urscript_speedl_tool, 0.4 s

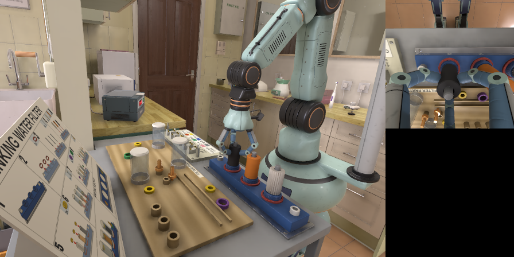R 153 288 647, 2 100 2, -3 2 -100, 33, tips 0 -26 132, 21 11 132, -20 11 132. Base. Camera 382, 2 31 95, 100 -6 0

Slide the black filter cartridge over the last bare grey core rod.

speedl(in_tool([0.000, 0.000, -0.002, 0.00, 0.00, 0.00]), a=5)
rq_move(164)
set_thumb([0.000, -0.032, 0.010])
set_index([0.032, 0.017, 0.009])
set_middle([-0.032, 0.020, 0.009])
set_base([0.000, 0.000, 0.000])
